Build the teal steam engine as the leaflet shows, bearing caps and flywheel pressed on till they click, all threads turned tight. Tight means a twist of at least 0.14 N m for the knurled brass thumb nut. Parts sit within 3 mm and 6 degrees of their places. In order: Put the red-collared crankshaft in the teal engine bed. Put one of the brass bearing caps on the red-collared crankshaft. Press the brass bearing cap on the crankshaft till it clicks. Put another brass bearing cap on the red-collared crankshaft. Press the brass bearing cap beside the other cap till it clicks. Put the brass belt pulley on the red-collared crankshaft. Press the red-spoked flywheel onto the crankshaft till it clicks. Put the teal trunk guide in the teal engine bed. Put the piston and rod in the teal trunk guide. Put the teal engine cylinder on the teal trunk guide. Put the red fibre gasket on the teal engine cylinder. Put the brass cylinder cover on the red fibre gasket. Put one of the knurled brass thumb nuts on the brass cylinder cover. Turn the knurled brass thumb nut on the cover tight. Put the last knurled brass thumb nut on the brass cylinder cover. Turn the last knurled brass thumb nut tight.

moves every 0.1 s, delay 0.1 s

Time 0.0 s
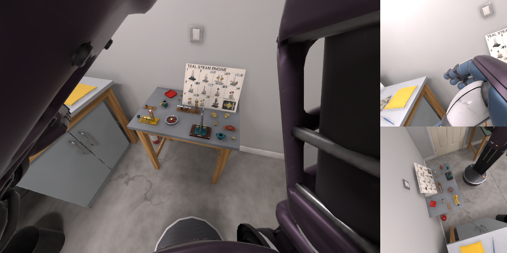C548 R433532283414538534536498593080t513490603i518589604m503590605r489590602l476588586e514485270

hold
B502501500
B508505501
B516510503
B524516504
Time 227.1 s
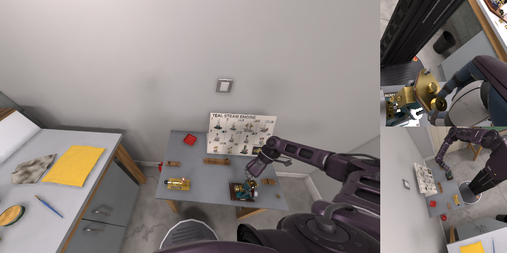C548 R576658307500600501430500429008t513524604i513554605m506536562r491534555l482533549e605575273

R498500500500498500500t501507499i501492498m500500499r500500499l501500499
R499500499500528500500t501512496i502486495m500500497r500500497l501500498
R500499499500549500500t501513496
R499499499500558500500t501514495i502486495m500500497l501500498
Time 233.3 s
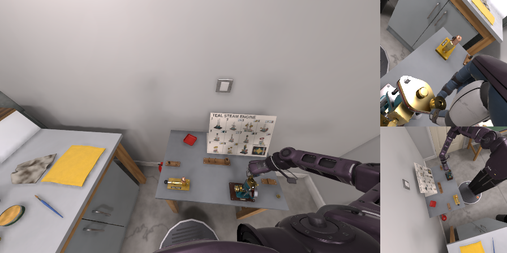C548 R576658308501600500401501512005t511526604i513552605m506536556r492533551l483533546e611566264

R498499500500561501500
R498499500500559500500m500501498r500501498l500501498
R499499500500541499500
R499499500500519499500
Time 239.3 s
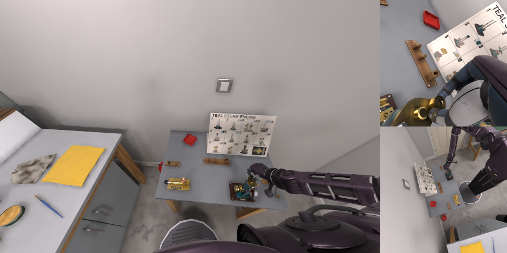C548 R576659307501600500457500590006t512526604i513552605m506538553r492535547l482535543e613560259

Ri502489497r500501500
Rt501505499i500495499
R498500500500498500500t500499500i500501500r500499500
R498500500500481500500t500497500i500503500r500499500
R498499501500459500500
R499499501500445500500
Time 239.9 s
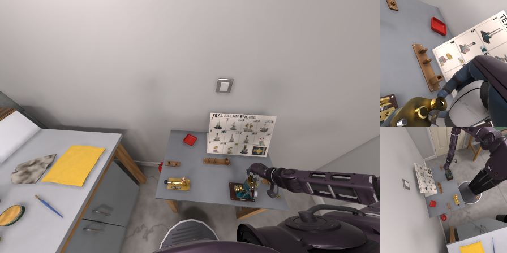C548 R576659307500600501442500582009t512524604i513555605m506538553r492535547l482535543e613561259

R499500501499441499500t500499500
R499500500499440499500
R499500500499440499500
R499499500499440500500
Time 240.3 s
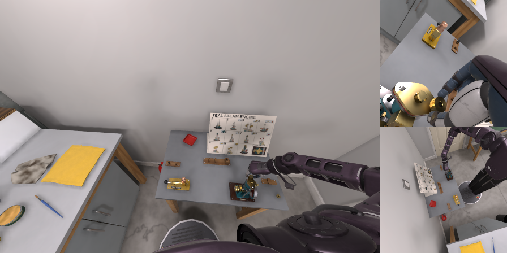C548 R575659307500600501401500513011t512523604i513556605m506538553r492535547l482535543e611565262

R499499501499441500500t501504500i500496500m500499508r500499507l501498506
R499500501500440499500t501504499i500496499m499499509r500499508l501498507
R499500500500442499500t501509498i501491498m499499506r500500505l500499505e482514528
R499499500499460499500t501513496i502488496m500500499r500501499l500501499
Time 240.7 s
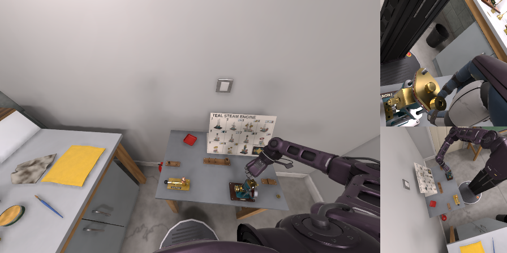C548 R576659307500600501423501436007t513525604i513553605m505536560r492534554l482533548e606576271

R499499501499483499500t501514496i502487496l500500498
R498500500500515500500t500513496i502486495m500500497l501500498
R498499500501540500500m500500497r500500498l500500498
R499499499501555500500r499500498
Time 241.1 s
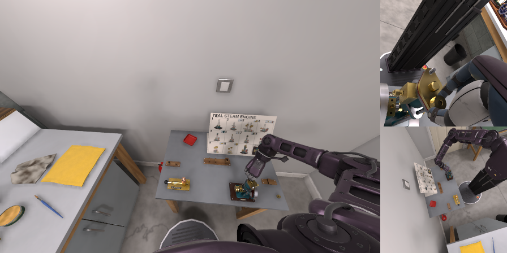C548 R576659307500600500430500429005t514526604i513552605m505537558r492535551l482533547e603577276

R499499500500559500500m500500497r499500498l500500498
R498499500500559501500
R498499500501560501500t501514496m500500498r500501498l500501498
R499499500501560500500
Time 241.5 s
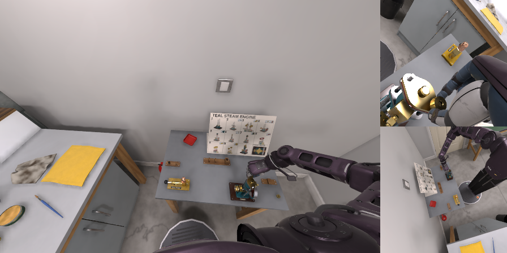C548 R575659307500600500400500502005t512526604i513551605m505537554r491534549l482533544e609570266

R499499500501561500500
R499499501501559501500i502488496m500501499r500501499l500501499
R499499501500556501500t502513496i502489496
R499499500500541500500t501506499i501495499
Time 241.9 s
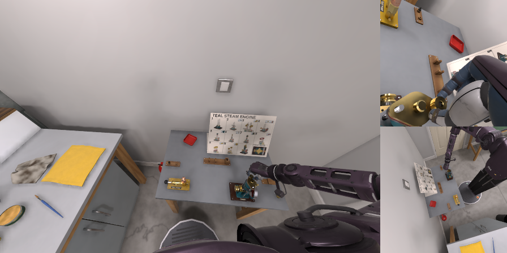C548 R576659307500600501435499576005t512526604i513552605m506537553r491536548l481535543e613561259

Rt500499500i500499500m500499501r500499501l500499501
R498499501501489500500t500497500i500502500
R498499501500465500500t501496500
R499500501500449499500t501498500
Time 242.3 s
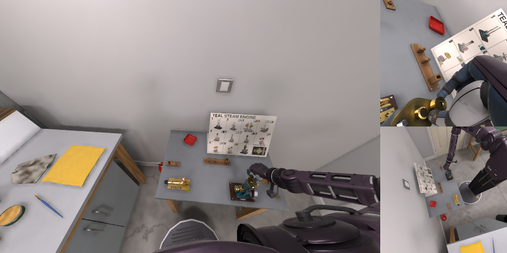C548 R576659307500600501445499584008t512524604i513554605m506536554r492535548l481534543e613560259

R499500501500443499500t500499500
R498500500500441499500
R499499500499441499500i499501500m500500504r500499503l501499503e491522518
R499499500499440499500t500499500m500500505r500499504
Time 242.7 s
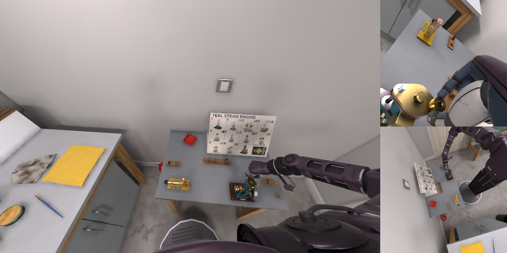C548 R575659307500600501402500520010t512523604i513554605m506536554r492535548l481534544e612565261

R499499501499440500500i500502500m500500505r500499503
R499500500499441499500t501503500i500498500m500500505r500500505l500500504
R498500500499440499500t501508498i501493498m500500503r500500503l500500503e480517531
R498499500499453499500t501502500i500498500m500501503r500500503l500500503
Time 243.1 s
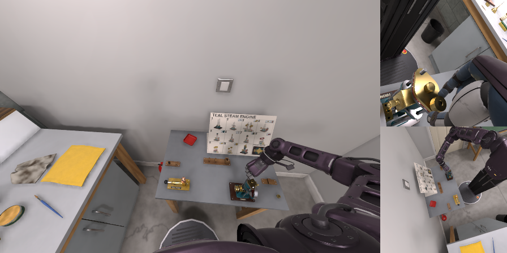C548 R576658307500600501419501441009t512523604i513555605m506536560r492534554l482533548e606575270

R498499501500475500500t501507498i501494498m500501500r500500499l501500500
R499500500500505500500t501511497i502489497m500500498r500500497l501500498
R499500499500533500500t500513496i502487496
R499499499500552500500m500500497l501500498
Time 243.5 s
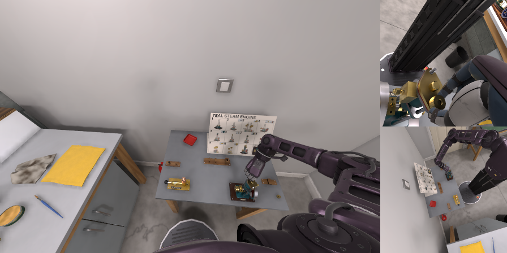C548 R576659307500600500433500425005t513527604i513553605m506537560r492534553l482533548e603577276

R499499499500559500500t501512496m500500497r500500498l500500498
R498499500501560500500t503513496r500500498
R498499500501559500500m500500497r500500498l500500498
R498499500501561501500
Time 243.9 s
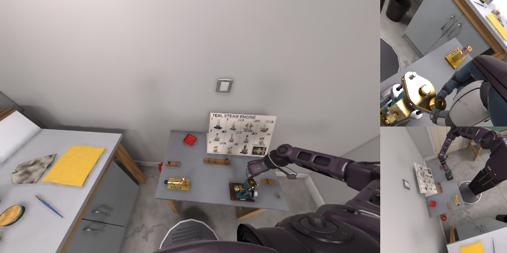C548 R575659308501600500400501495005t511526604i514552605m506537557r492534551l482533546e609570266

R498499500501561501500t504513496m500500497r500500498l500501498
R499499500500560501500
R498499501500560501500
R498499499500548500500t507513496m500501499r500501499l500501499
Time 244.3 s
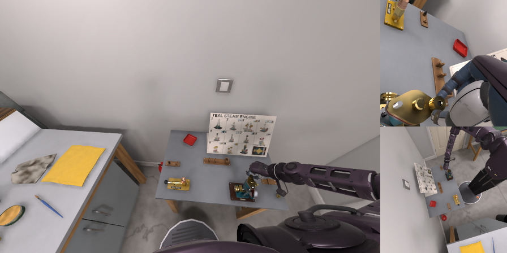C548 R576659308500600500430500571004t509527603i514552605m506537554r492534549l482534544e613562259

R498499498500526499500
Rt510513496m500501499r500501499
hold
hold
